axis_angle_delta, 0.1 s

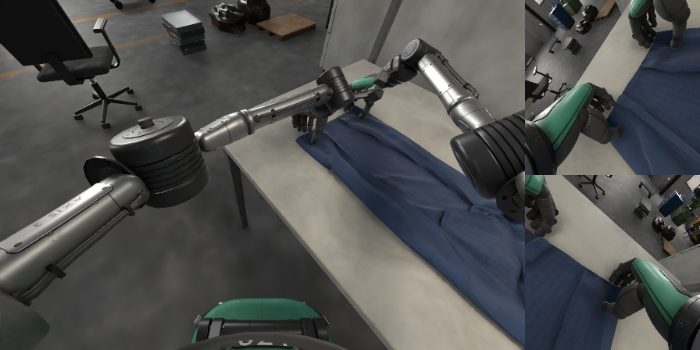R 714 -301 16, -5 -4 -100, 82 57 -7, 43, tips 15 17 124, 21 75 125, 4 75 125, -12 77 122, -27 79 109. L 606 -145 16, -7 -2 -100, -99 -12 7, 43, tips 15 -18 124, 21 -76 125, 4 -76 125, -13 -77 122, -28 -79 109. Base. Head 0 45. Camera 149 0 447, 58 0 -81, 0 -100 0

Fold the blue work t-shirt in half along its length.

right position: -0.1 -0.1 -0.5; rotation: -0.27 0.96 0.02 0.5; gripper: 4.4; thumb: 0.1 0.0 0.0; index: 0.0 0.1 0.1; middle: 0.0 0.1 0.0; ring: 0.0 0.0 0.0; little: 0.0 0.0 0.0
left position: 0.0 0.0 -0.3; rotation: 0.26 0.96 -0.08 0.5; gripper: 4.4; thumb: 0.0 0.0 0.0; index: 0.1 0.0 0.0; middle: 0.0 0.0 0.0; ring: 0.0 0.0 0.0; little: 0.0 0.0 0.0
base: 0.0 0.0 0.0
head: 0.0 -0.1
